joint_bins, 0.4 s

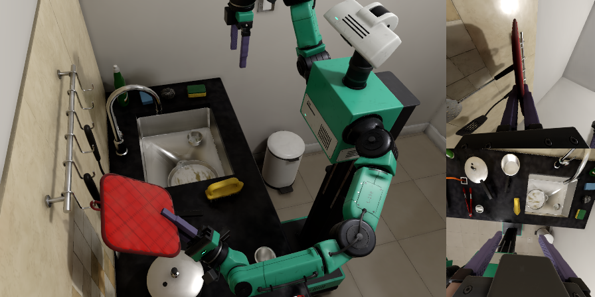R joints 165 23 -121 79 154 -111 49, 372 -123 1476, 0 0 -100, 0 -100 0, 80. L joints 54 53 -55 59 -147 -53 113, 651 247 1317, 67 -49 56, -65 0 76, 8. Torso joints 930. Camera 642 665 2015, -19 -63 -75, -97 25 3

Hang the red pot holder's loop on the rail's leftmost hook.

128 128 128 128 128 128 128 255 128 125 128 124 127 126 128 1 128
